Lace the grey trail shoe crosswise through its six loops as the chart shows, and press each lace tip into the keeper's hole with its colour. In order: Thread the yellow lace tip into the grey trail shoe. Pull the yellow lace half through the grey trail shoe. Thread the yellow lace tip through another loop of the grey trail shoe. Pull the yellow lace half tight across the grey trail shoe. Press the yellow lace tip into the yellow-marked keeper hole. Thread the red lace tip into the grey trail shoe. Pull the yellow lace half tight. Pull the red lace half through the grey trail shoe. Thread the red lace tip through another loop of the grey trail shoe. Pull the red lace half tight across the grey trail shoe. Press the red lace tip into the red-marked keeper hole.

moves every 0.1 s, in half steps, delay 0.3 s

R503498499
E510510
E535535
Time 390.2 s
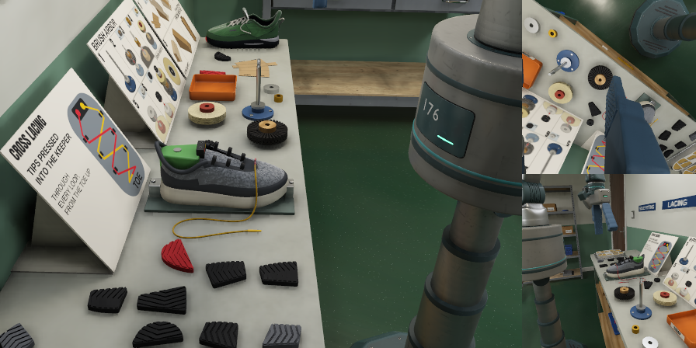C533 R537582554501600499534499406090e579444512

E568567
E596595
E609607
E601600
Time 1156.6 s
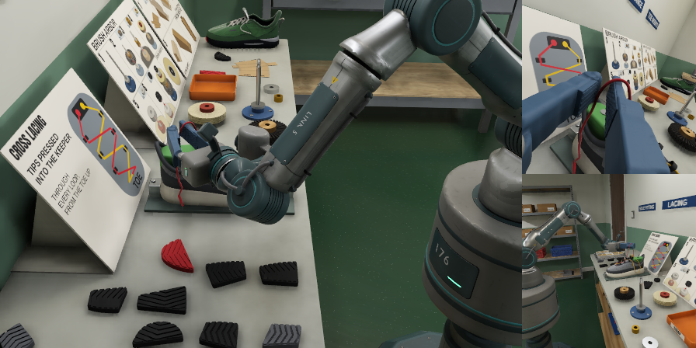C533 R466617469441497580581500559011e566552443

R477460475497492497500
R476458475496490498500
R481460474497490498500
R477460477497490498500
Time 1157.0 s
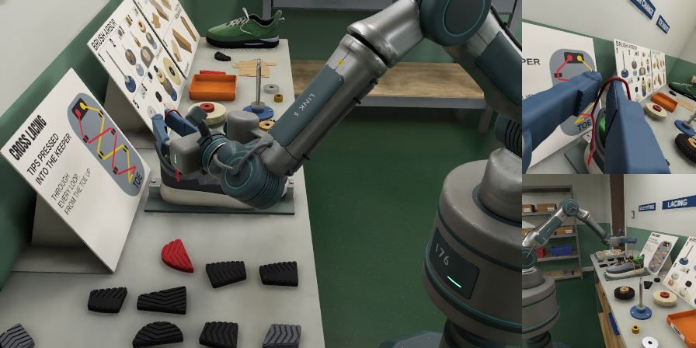C533 R460609464436500577577499564011e569549444

R478462478497490498500
R487474485
hold
hold
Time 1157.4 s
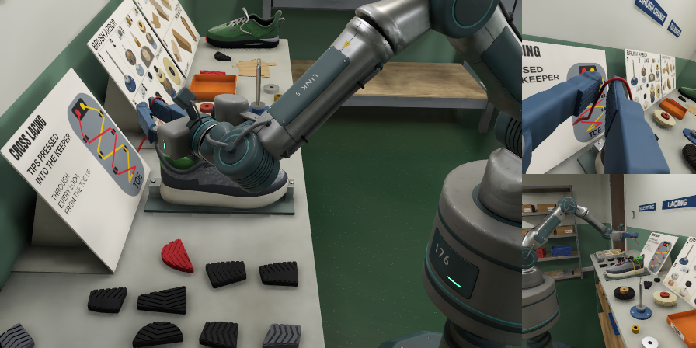C533 R456602459431503573573500569011e572546444

hold
R503496502
hold
hold
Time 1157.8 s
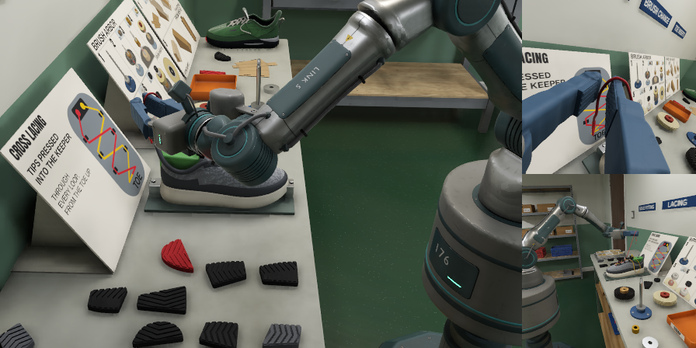C533 R454599457430504571571500570011e573545444

R502496504
hold
hold
hold
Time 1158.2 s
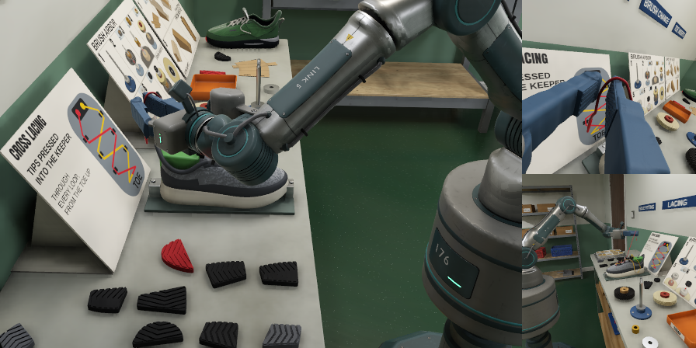C533 R454599457430504571571500571011e573545444

hold
hold
hold
hold
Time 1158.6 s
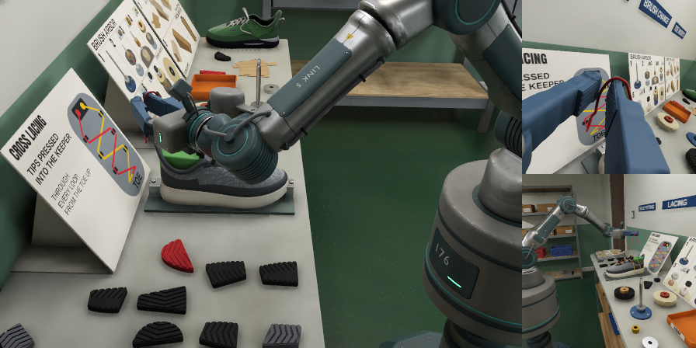C533 R454599458430504571571500571011e573545444

hold
hold
hold
hold
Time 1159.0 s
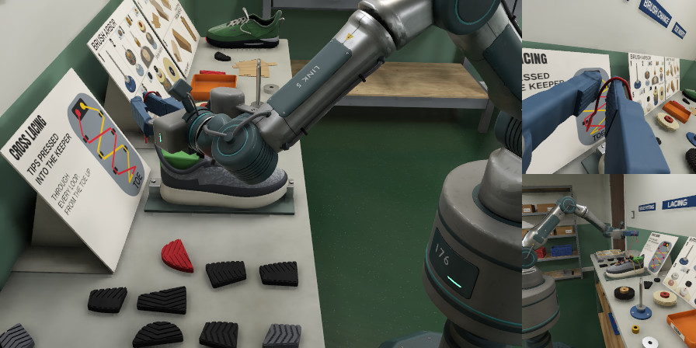C533 R454599458430504571571500571011e573545444

hold
hold
hold
hold
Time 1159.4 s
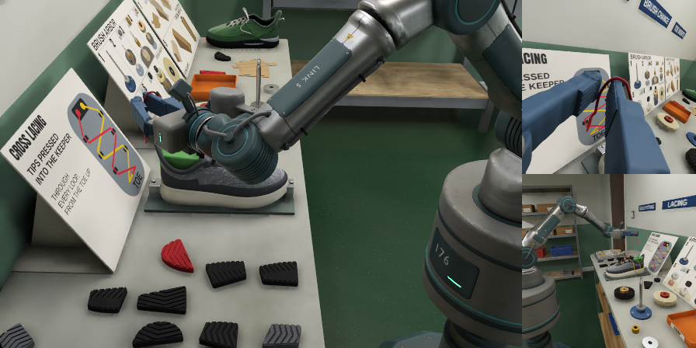C533 R454599458430504571571500571011e573545444

hold
hold
hold
hold
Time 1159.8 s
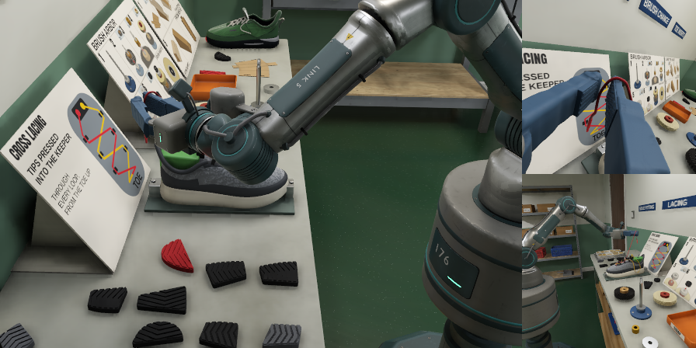C533 R454599458430504571571500571011e573545444

hold
hold
hold
hold
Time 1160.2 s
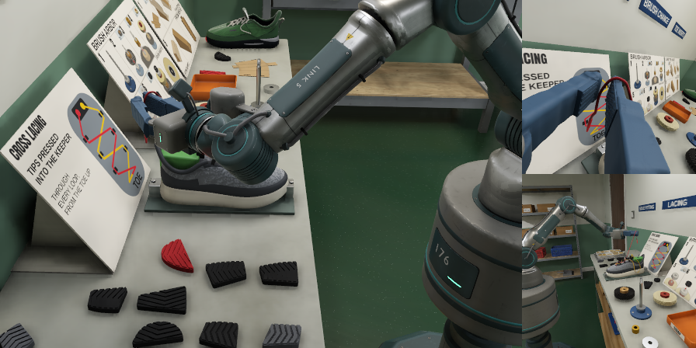C533 R454599458430504571571500571011e573545444

R498492496500492497503
R494486491496484495500
R493482490495480494500
R492482491495480494496
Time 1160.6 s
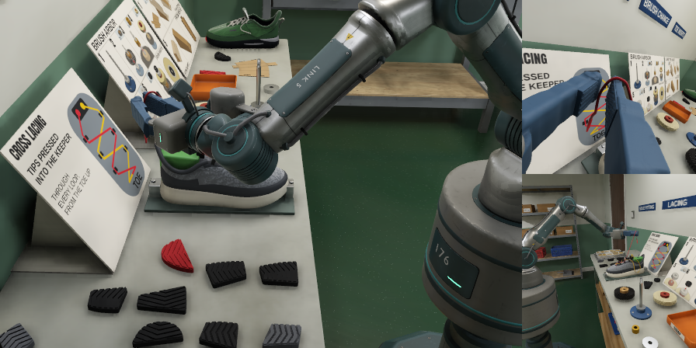C533 R453599458429504570570500571011e573545444

R492486491495480494500
R493486490495482494500
R498488494497488495500
hold
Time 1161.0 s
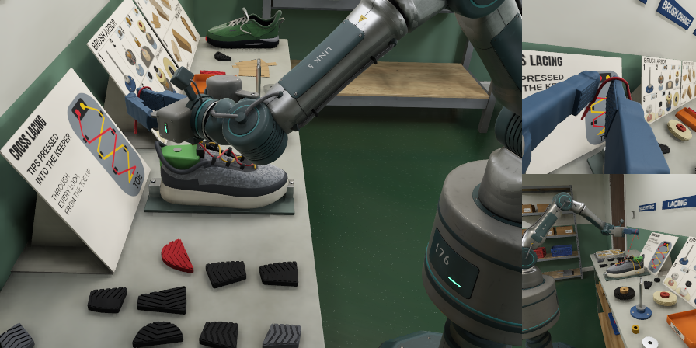C533 R451596455420509559560500580008e577540448

hold
hold
hold
hold
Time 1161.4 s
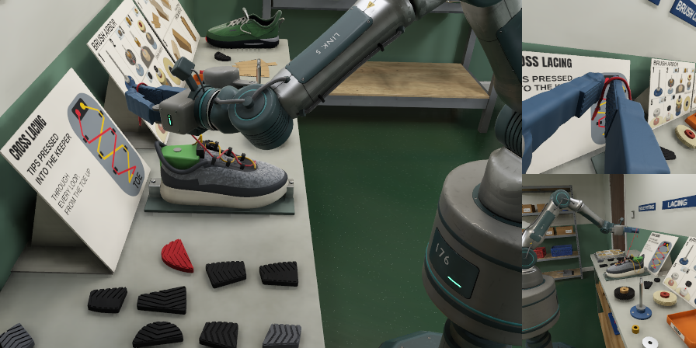C533 R451594454416513553554500584008e580536450

R500494504505510508500
R499492506511522514500
R498494504513526515500
R501490504513524515500
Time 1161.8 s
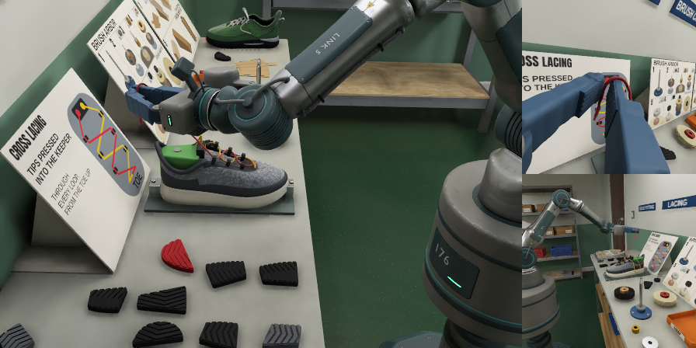C533 R451594454417512554555500584008e580536450

R503488505509518513500
R502490501506512508500
R499490499
R497490497
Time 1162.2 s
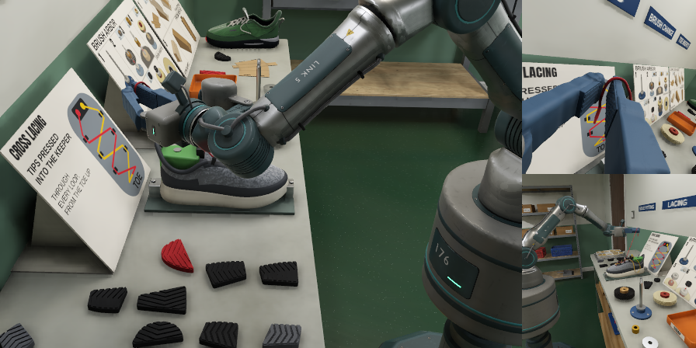C533 R450593455427498568568499573008e573544445

R499490499
R499490499
R497490497
R497492497
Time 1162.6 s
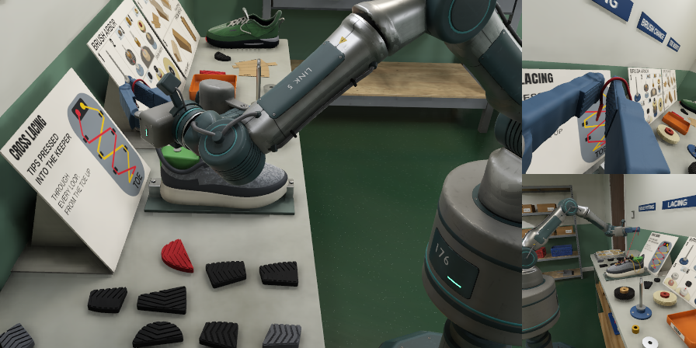C533 R449592455430495571571500570008e571548443

R500494500
hold
hold
hold
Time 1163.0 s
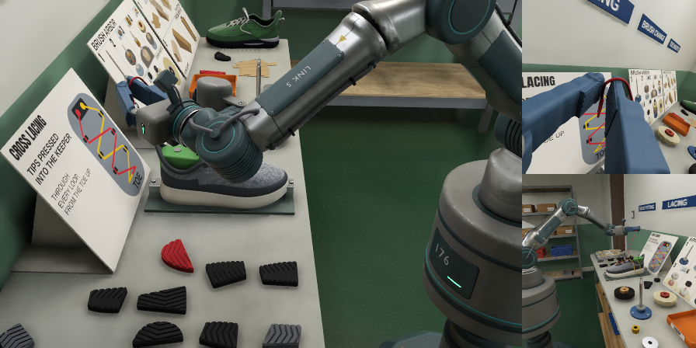C533 R448590454430495571571500570008e571548443

hold
hold
hold
R501498499
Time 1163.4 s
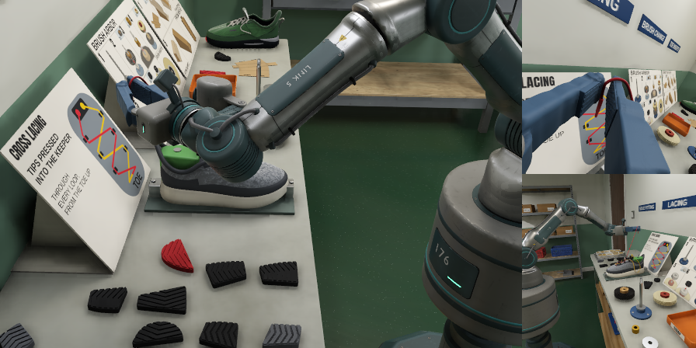C533 R448590454430495571571500571008e571548443

hold
hold
hold
hold
hold
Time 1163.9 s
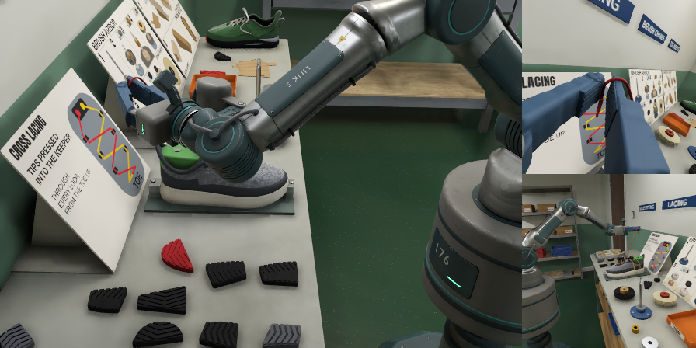C533 R448590454430495571571500571008e570548443

R503498500493494498500
R503498497487490496500
R504496498486488494500
R503498497485486495500
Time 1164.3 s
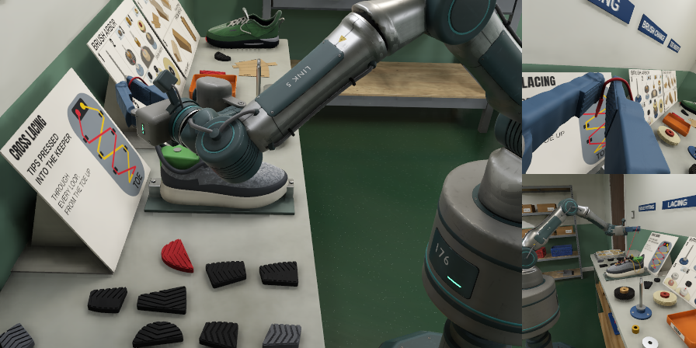C533 R448590454430495571571500571008e570548443

R501500498484486495500
R502498496484488495500
R502498496484488495500
R505498497487488494500
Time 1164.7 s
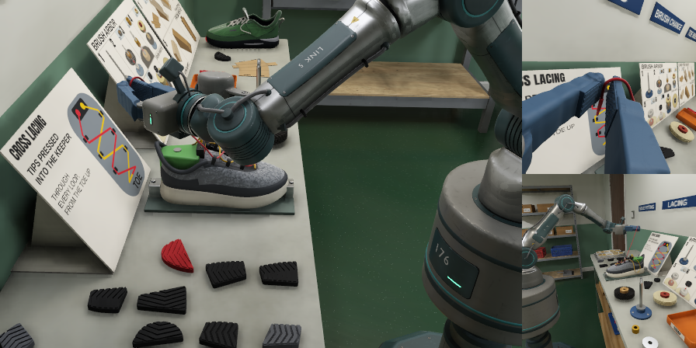C533 R448591453424504564565505576008e575542445

R504496499491492496500
hold
hold
hold
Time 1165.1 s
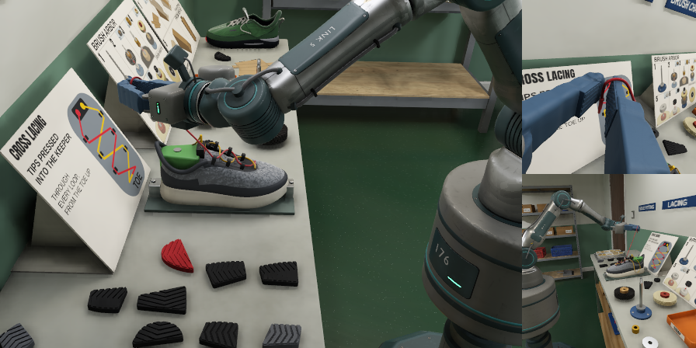C533 R449591452418515556557512581008e579538449

hold
hold
hold
R502498501500490500504
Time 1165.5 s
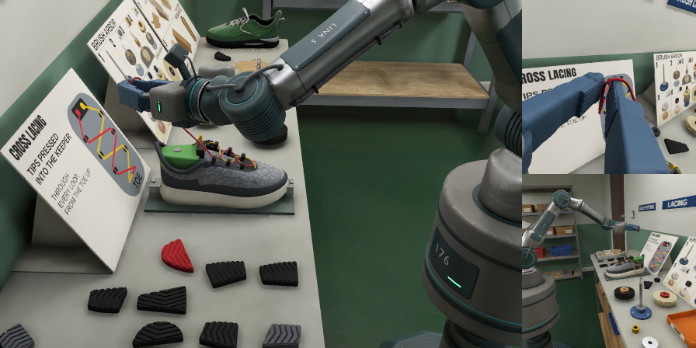C533 R449591452418516555557512581008e580537449

R501498498501480498500
R504496499499476497500
R503496497499476497500
R504498497499476497500
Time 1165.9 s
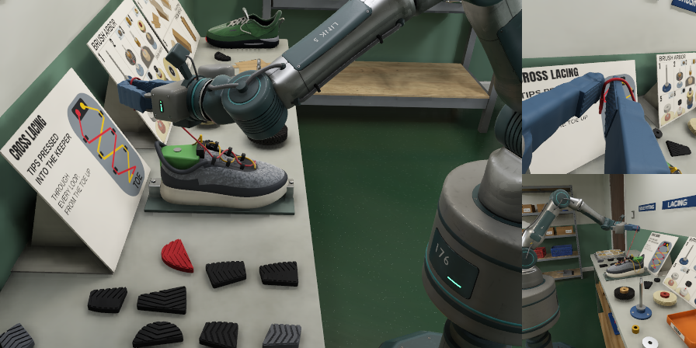C533 R448591452415516551553512584008e581536450

R502498497499476497500
R504498498498476496500
R504498498498478496500
R504498498500478497500
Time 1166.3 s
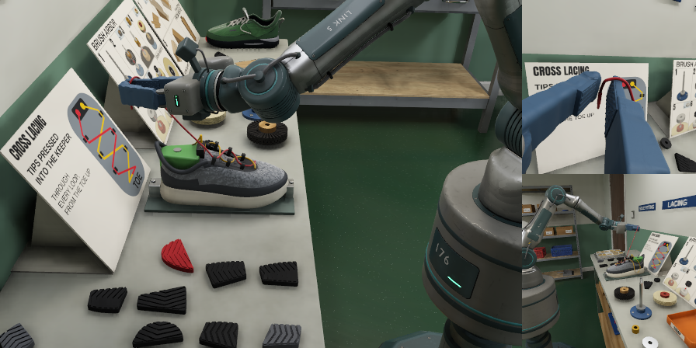C533 R449591451408518535537511592012e586532455

R503498497500478497500
R504500499499486499500
hold
hold
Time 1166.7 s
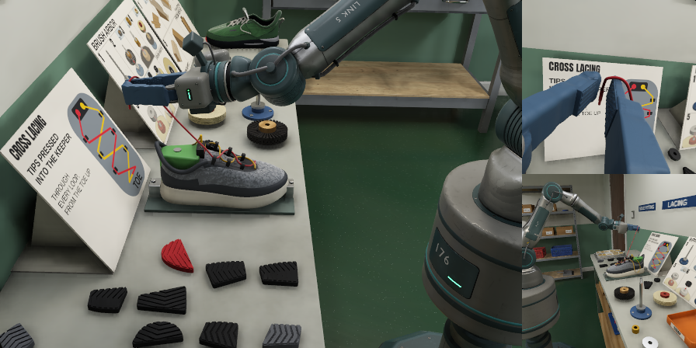C533 R449591451404520519522511597012e589528460

hold
hold
hold
hold
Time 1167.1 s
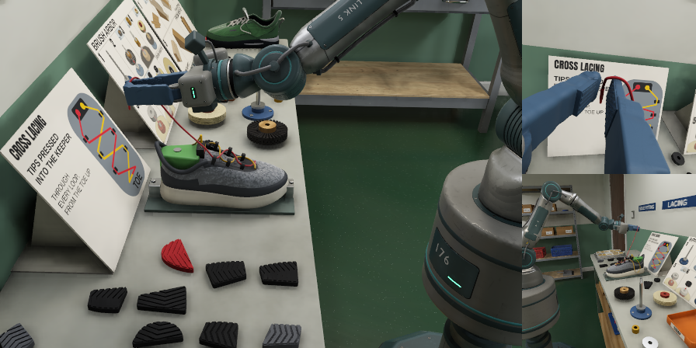C533 R449591451403521515518512598012e590528461

hold
hold
hold
hold
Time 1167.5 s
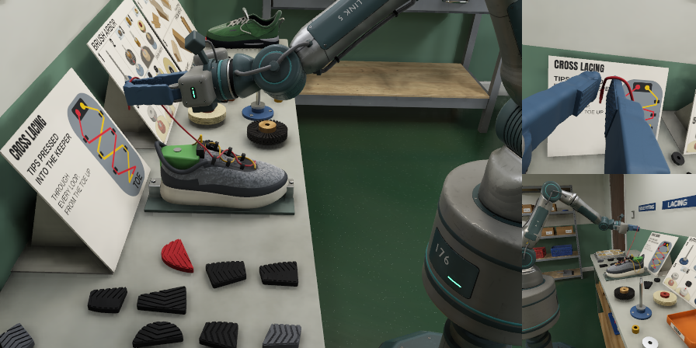C533 R449591451403521515518512598012e590528461

hold
hold
hold
hold
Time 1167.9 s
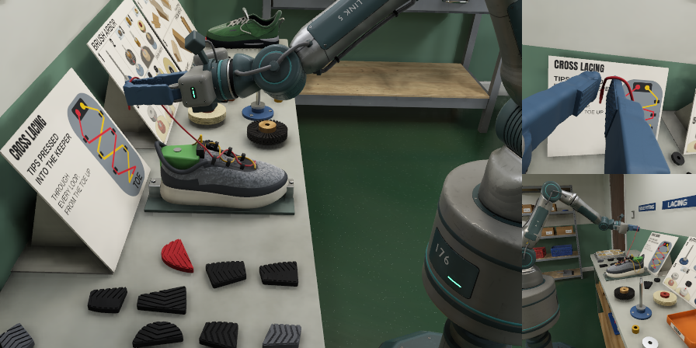C533 R449591451403521515518512598012e590528461

hold
hold
hold
hold
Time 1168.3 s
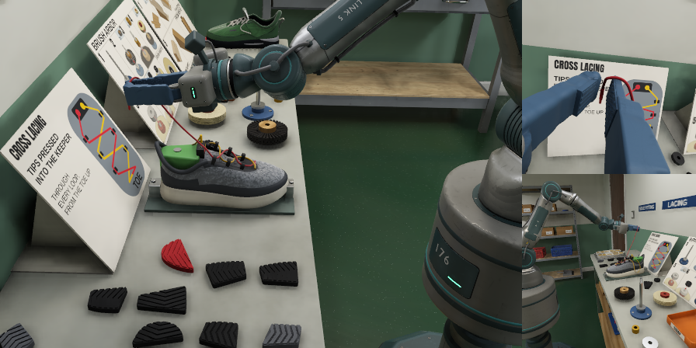C533 R449591451403521515518512598012e590528461

hold
hold
hold
hold
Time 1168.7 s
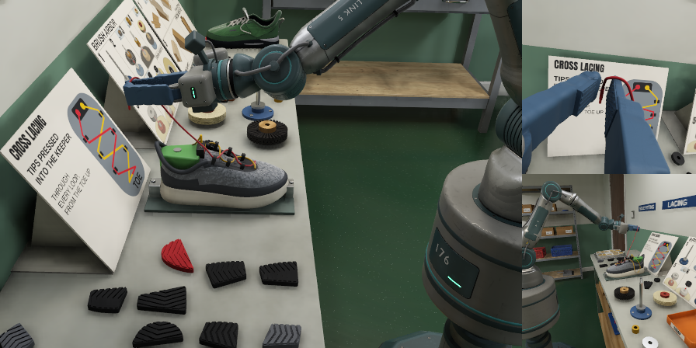C533 R449591451403521515518512598012e590528461

hold
R501496502500510500500
R500496503501520502500
R501496501501526504500
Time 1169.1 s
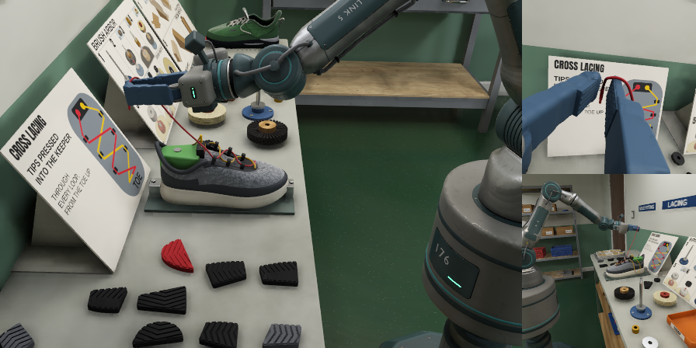C533 R449591451403521515518512598012e590528461

R501498504501528504500
R502498504500526503500
R502498504500526503500
R504496505502526504500
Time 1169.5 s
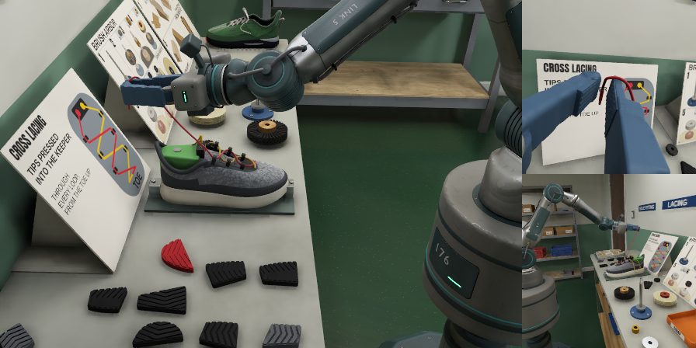C533 R449591451406519529532512594012e588529458

R502496504502526504500
R502496505501526503500
R502498505501526503500
R504498501501516503500
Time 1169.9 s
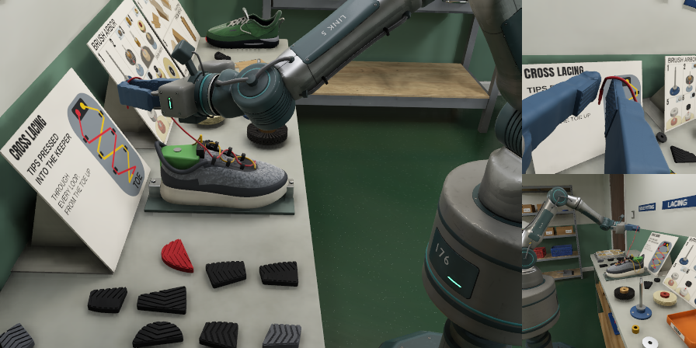C533 R449591452413517547549512586012e584533453

hold
R503496503
hold
hold
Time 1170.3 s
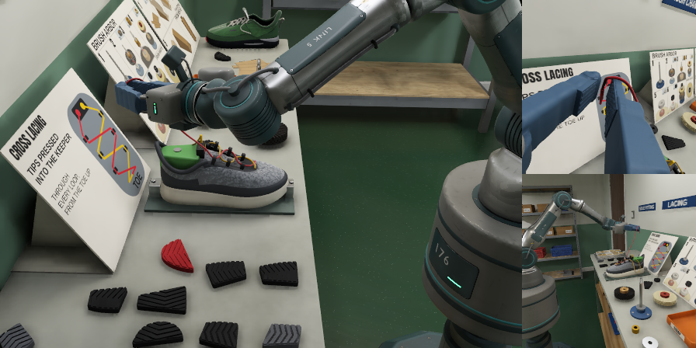C533 R449591452421516559561512578012e579538448

hold
hold
hold
hold
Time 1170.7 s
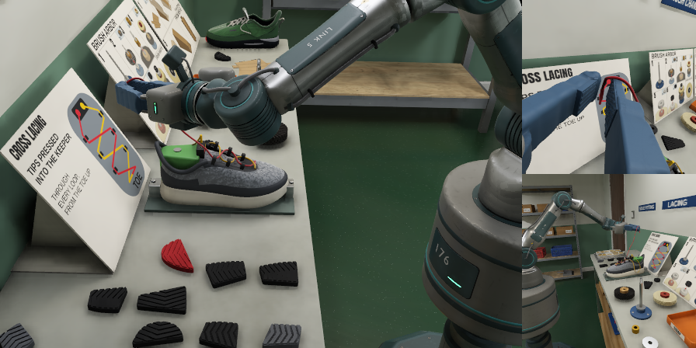C533 R449591453421515559561512579012e579538448

hold
hold
hold
hold
